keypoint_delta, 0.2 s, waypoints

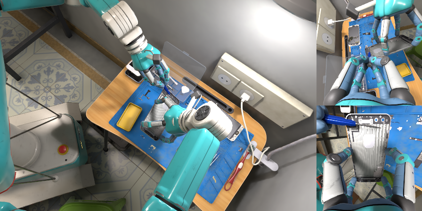R 37 655 207, -50 82 28, 15 40 -90, 96, tips 0 -55 124, 53 0 124, 0 54 123, -56 0 124. L 39 608 310, 53 72 -44, -23 -38 -90, 4, tips 0 8 123, 9 0 123, 0 -9 123, -10 0 124. Base. Camera 785, 4 93 36, 100 -5 0

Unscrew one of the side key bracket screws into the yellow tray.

R500500500502506487498494513t500516500i473500497m500471497r529500498 L499501498498506507506494498t499490494i489501495m498511494r514501492 B500500500
